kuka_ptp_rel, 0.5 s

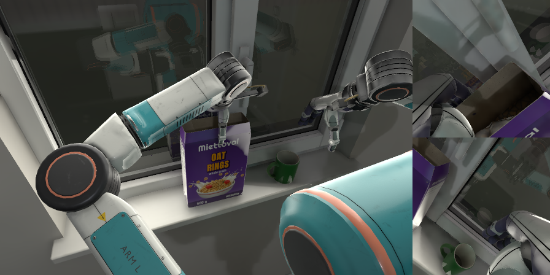R joints 125 58 -75 126 95 -101 68, 384 -181 288, 0 0 -100, 100 0 0, 93, tips 15 -10 122, 21 103 119, 4 105 123, -13 105 119, -28 101 98. L joints 121 32 -86 101 87 -92 67, 501 51 266, -8 2 -100, -100 3 8, 64, tips 15 -9 123, 21 -89 123, 4 -86 123, -12 -86 119, -28 -100 99. Torso joints 460. Camera -13 254 661, 76 -26 -60, -32 -95 0

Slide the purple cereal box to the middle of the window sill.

L: PTP_REL {A1 -0.99, A2 -5.23, A3 -0.10, A4 -1.94, A5 -1.16, A6 0.18, A7 3.23}
L: GRIP(48.4)
